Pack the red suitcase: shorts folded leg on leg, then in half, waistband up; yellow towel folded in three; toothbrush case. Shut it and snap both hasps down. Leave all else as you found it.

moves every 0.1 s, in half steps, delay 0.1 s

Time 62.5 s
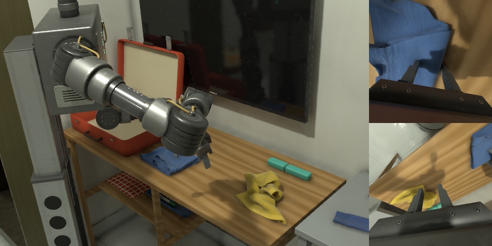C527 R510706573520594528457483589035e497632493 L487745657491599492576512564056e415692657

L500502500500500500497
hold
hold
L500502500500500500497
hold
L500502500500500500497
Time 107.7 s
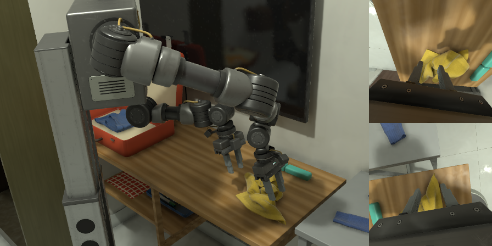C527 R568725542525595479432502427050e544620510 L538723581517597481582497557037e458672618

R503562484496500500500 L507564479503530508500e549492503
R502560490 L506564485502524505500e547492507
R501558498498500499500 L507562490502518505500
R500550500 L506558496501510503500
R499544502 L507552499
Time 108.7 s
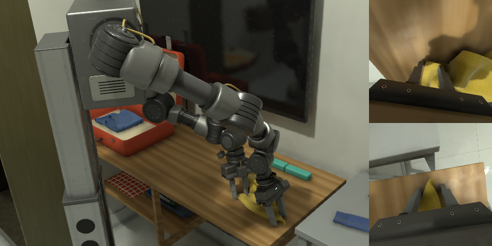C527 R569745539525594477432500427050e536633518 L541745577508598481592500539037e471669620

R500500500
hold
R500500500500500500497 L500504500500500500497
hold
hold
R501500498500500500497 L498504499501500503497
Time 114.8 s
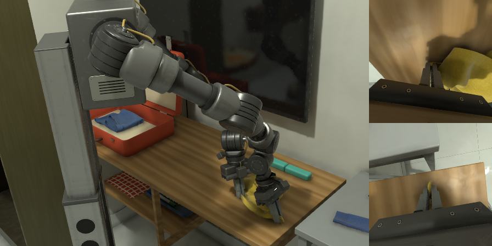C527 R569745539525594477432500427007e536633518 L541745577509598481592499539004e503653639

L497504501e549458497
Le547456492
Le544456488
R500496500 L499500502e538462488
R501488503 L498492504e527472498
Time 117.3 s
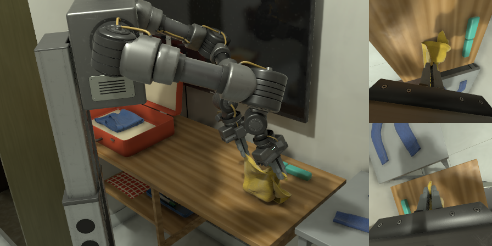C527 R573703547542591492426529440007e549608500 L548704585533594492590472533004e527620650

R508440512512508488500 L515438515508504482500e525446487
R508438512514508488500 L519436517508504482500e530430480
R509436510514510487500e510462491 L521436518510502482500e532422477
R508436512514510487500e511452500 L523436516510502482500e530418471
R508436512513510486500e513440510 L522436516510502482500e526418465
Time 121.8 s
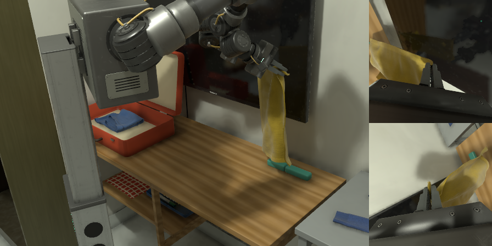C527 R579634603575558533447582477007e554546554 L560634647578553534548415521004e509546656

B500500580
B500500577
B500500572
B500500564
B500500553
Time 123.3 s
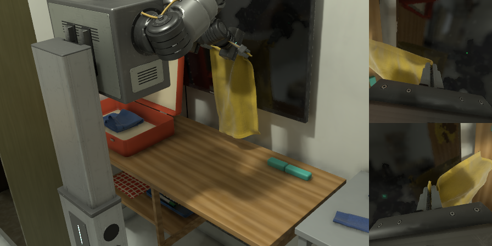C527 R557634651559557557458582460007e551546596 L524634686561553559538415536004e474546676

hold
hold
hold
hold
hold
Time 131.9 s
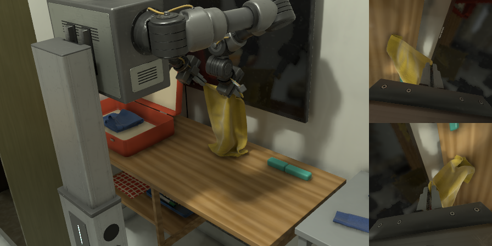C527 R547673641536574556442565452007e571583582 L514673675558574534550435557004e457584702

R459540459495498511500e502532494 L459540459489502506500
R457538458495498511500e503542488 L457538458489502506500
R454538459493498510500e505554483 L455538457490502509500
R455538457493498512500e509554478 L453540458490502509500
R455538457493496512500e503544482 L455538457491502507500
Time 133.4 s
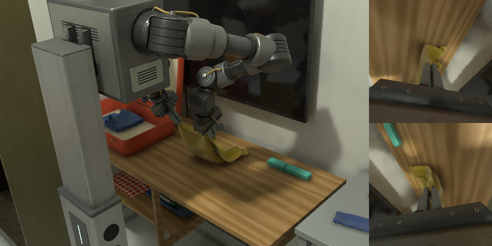C527 R518703613516588544432542440006e567616574 L485703647544589515562458566004e453614697

R463546465491500507500 L462546466494500508500e459564494
R464544467491500505500 L464544467496500509500e469560487
R464544467492500503500 L466544468496500509500e484548482
R467544466492500503500e479550482 L466544468496500509500e493538480
R468544467492500503500e480556470 L468544469496500509500e494534478
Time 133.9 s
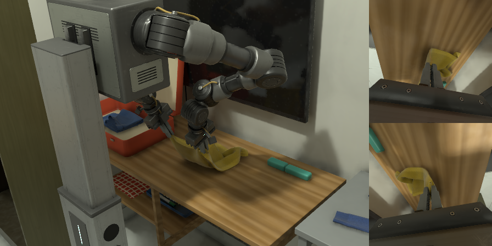C527 R509714605513592538430535437006e563626572 L477714639538592511565465568004e447627694

R471542470492500503500e482550471 L469542470498500510500e496532479
R471542472492500503500 L469542470499500508500
R472540473492500503500 L471540472497500507500e482538481
R471540472490500502500 L472540475497500507500e467542486
R473536476492500503500 L473538476497500507500
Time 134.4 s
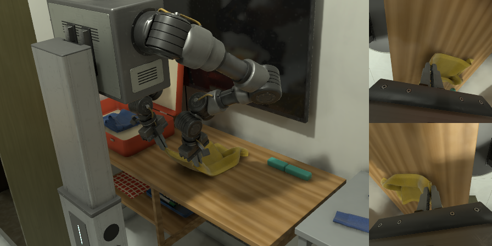C527 R503723598511594532430530436006e560634568 L470723633532594510567470568004e446634689

R473536477492500503500 L474536478497500507500
R477534477492500503500e483528484 L477534477497500507500
R479534478492500503500e483534473 L479532478499500508500
R483532480492500503500 L479532478499502508500e484528482
R482530481 L480530481499500508500e471532486
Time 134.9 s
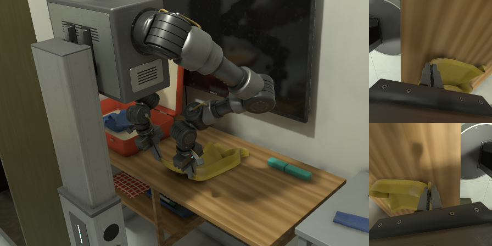C527 R497732593508596525429524434006e554642564 L464732627526596508569476569004e441642685

R479528482495498502500 L480530485497500507500e472526488
R482526486495500502500 L482526486498500506500
R489516489 L489518491
R496508494
hold
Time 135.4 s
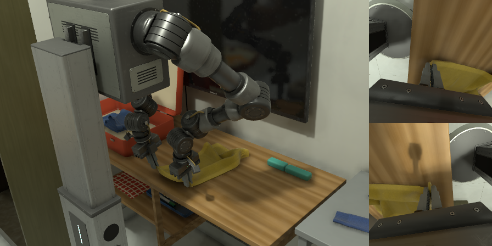C527 R494738589507597522429520433006e552645564 L460738624522597506570480569004e437646682

R500500500
hold
hold
R507500494e505500489 L504500495
R514502488e512500477 L511500489
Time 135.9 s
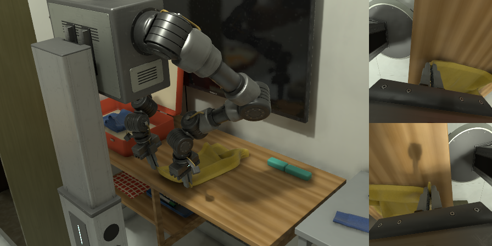C527 R494738589507597522429520433006e552645563 L460738623522597506570480569004e437646682

R520504483e518498468 L518502484
R524504480e519496465 L520506483
R525506476e521498457 L522508479
R525508476e519500450 L524510480
R525512476e517502444 L524510480
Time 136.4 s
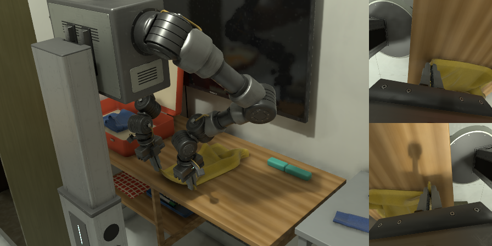C527 R498739585507597522429520433006e555645556 L464739620522597506570480569004e440648679

R525514476e515500445 L522512479
R525514478e511500453 L519514480
R523514482e508498462 L518514484
R517514486e504500469 L514514487
R514514487e503502473 L512512492
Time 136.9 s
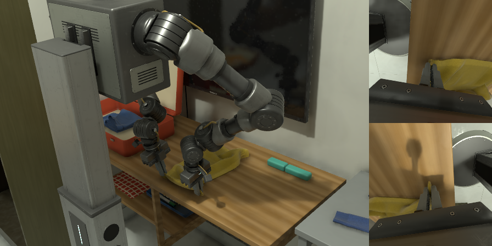C527 R504742580507597522429520433006e559645544 L470742615522597506570480569004e444650672

Re501502483 L507510494
hold
hold
hold
R500496500500500500531 L497498501500500500533
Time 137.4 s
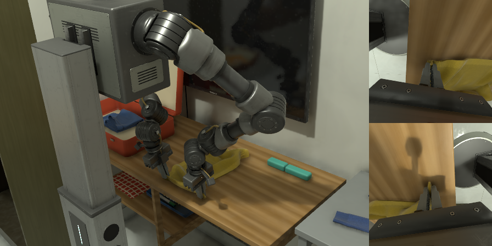C527 R506744579507597522429520433007e559645541 L471743614522597506570480569004e445650671

R501494498 L497494501
R501490498 L499490502
R500486500 L500486500
R501476498 L499478502
R504466495 L497468503
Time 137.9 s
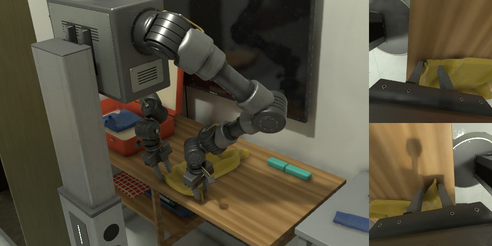C527 R506741579507597522429520433038e560644541 L471741614522597506570480569037e444650672

R508458492 L495458507
R508454492 L493454506
R505460493498496499500 L492456509502502501500e502496505
R504468495499494497500 L493462512502506501500
R502476501499488497500 L495466517504514500500
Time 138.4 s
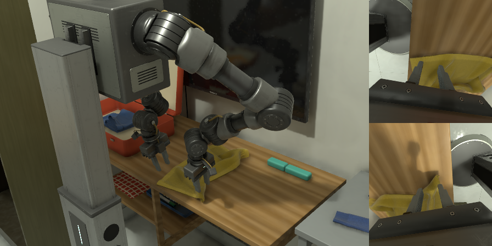C527 R507732577507597521430520432038e563641538 L469732616522597506571480568037e442650674

R499482502500482496500e508488517 L496470524508520501500
R498484506500476496500 L499470532511524500500
R496486505501474494500 L507470540511526500500e531460524
R494484508501472494500 L513470551511528500500e536444537
R492486509499470493500 L519470558511528500500e531438546
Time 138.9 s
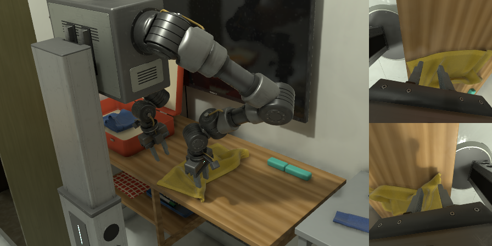C527 R507728578507597523442523422038e565638541 L469724623523597508581476553037e446645677

R491486511499470493500 L524470567511530500500
R491488516499468493500 L527472570511530500500e487452555
R489488515499468493500 L531476574511532500500e478456558
R486490518499466493500 L536478574511534500500
R486492518499466493500 L539482571513534501500
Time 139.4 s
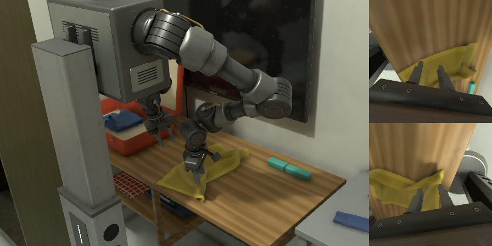C527 R504724581506597524468525409038e564637550 L476718640526596511592472527037e447630692

R485494520499466493500 L544486565513534499500
R486496518499466493500 L544492556513534501500
R484496517499466491500e490494544 L542496548513536501500
R483498519499464491500e487492547 L540498543514536504500
R481498518499464491500e484494548 L540500539516534504500
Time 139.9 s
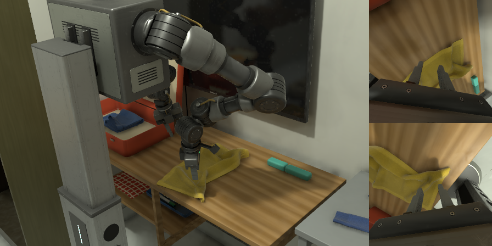C527 R501723586505597525496525403038e561636560 L486716653528595513596472497037e446621698

R481500518499466493500e482498542 L540502534515534506500
R481500520497466492500e480508533 L540500534515534506500
R482502523497466492500e477514523 L540502534515534506500
R477502523497466492500e474514526 L539502530513532505500
R477500523499468493500e474504537 L538504527513530505500
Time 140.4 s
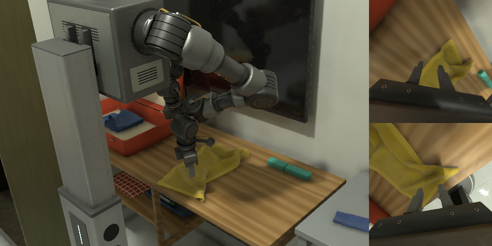C527 R496724590505597525525523406038e557637568 L495716661527595517592479468037e451616697

R477500523497468492500 L538504527513530505500
R477502523498470490500 L539506525513530505500
R477504523499470493500 L538508523513530505500
R477504523499472493500 L538508518512528503500e529486482
R480502522499474493500 L537510516511526505500e528490481
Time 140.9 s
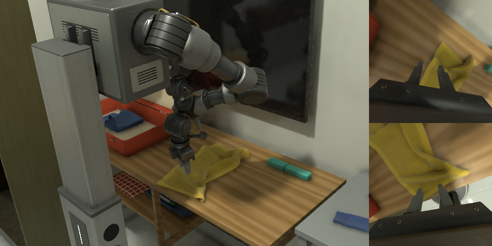C527 R491724596504597524549519415038e550637578 L504718667527594520583488445037e457613694

R479502524499474493500 L537510511511524505500e520500483
R480504522498476495500 L535512510509524504500e516508483
R480504522498478495500 L532512507510522502500e511510485
R481504518498480495500 L530512506508520501500e511510485
R482504516500482496500 L526512505507518503500e509514484
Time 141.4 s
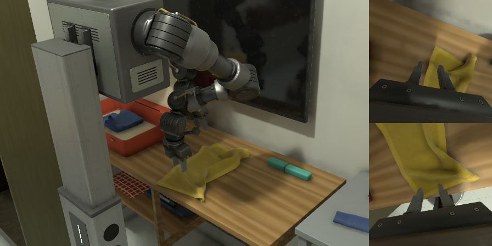C527 R486725600505597524563516424038e545637584 L512720670529593522572494431037e461613691

R485504515500484496500 L526510505507516503500e508514486
R486504513499484497500 L525508502507514503500
R488504512499486497500 L521508502506512502500
R492502508499492497500 L513506501
hold
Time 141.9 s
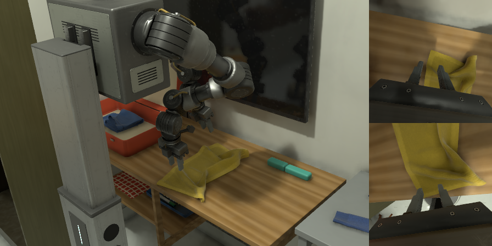C527 R483726604505597524573513433038e540636589 L518723671529593523563500422037e464616687

hold
hold
hold
R492502503500498500500 L504504502500502500500
R484506506499496497500 L508510506
R472510510497492497500 L514518508500504500500
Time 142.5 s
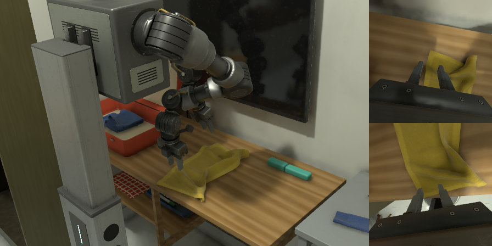C527 R483726604505597524574513433038e540636589 L518723671529593523563500422037e464616687

R462514512496488494500e455520513 L519524510
R456522516494484493500e449530507 L523532512501504498500e500528480
R454530515495482491500e444532504 L525540513500506500500e494540478
R461536516495480491500e447532501 L521546511500506500500
R467540512495480491500e453532493 L519546510500506500500
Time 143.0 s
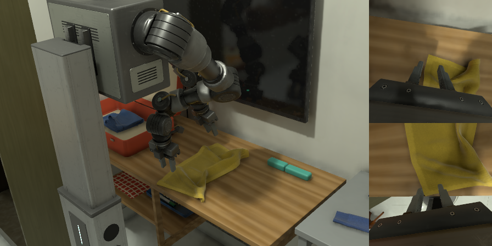C527 R473731607507598521581506442038e527643592 L523731673530593522560500420037e464623682

R480544507494484493500e467536481 L510548507501506498500
R488544502496488494500e479534474 L506546501e495540472
R497544501497492497500e490532467 L501544498e487544475
R500540500e497528466 L501538498500500500500e489538474
R503534499e499518476 L498530499
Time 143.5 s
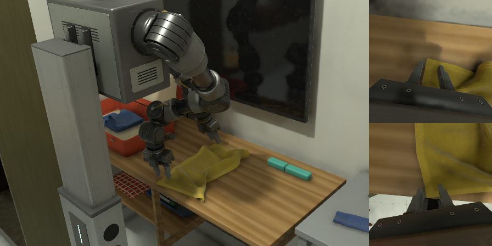C527 R469740609510598518587500451038e522649588 L525740674531593521557500418037e463630676

R501524498 L500520500
R500514500
hold
R500504500
hold
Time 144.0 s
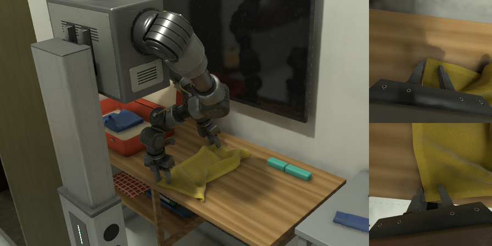C527 R470745609510598518588500452037e522651585 L525744674531593521557500418037e463634673

hold
R500504500500500500497 L500504500500500500497
R500506500
hold
R500506500500500500497 L499504502
L499504502501500503497
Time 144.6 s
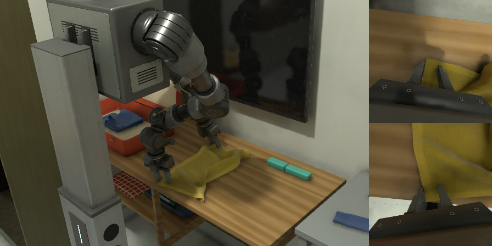C527 R470745609511598518588499452035e521651585 L525745674532593521557499418034e463634673

R500506500501500503497
L497504503502500501497
R500506500499500502497
R500506500500500500500 L497504503500500500497
R500506500500500500497
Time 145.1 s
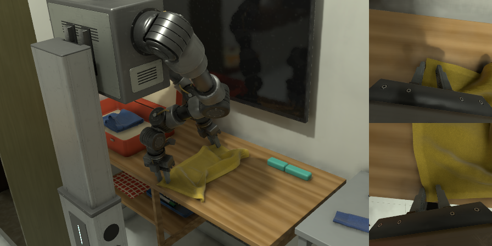C527 R470745609510598518588500452028e521651585 L525745674532592521557499418026e463634673

L498504504501500503497
R500506500500500500497
L498504504501498503497
R500506500499502502497
L497504503500500500497
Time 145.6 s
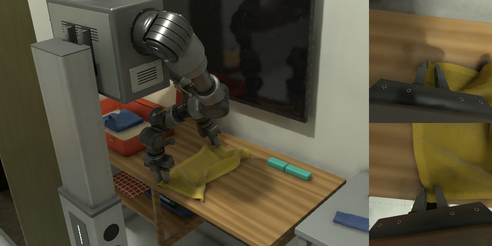C527 R470745609511598518588499452023e521651585 L525745674531593521557500418021e463634673

R500506500499500502497
L497504503500500500497
R500506500500500500497
L498504504501500503497
R500506500502500501497
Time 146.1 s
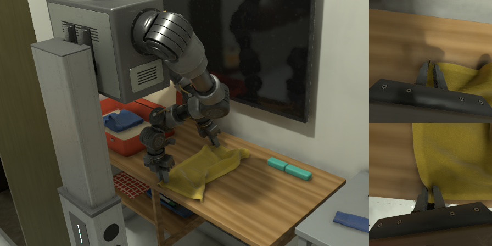C527 R470745609510598518588499452016e521652585 L525745674532593521557499418013e463634673

L498504504502500501497
R501506498500500500497
L497506503500498500497
R500506500500500500497
L497504503499500502497
